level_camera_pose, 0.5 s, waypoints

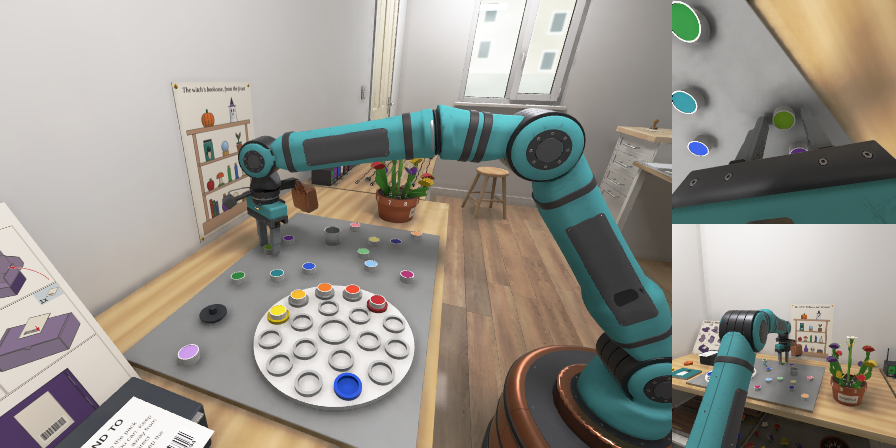R -161 384 697, 0 100 0, -68 0 73, 46. Camera 417, 1 42 91, 100 -2 0
R460596424500600500432500573046

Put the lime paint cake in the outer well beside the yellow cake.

R460596424500600500432500573006
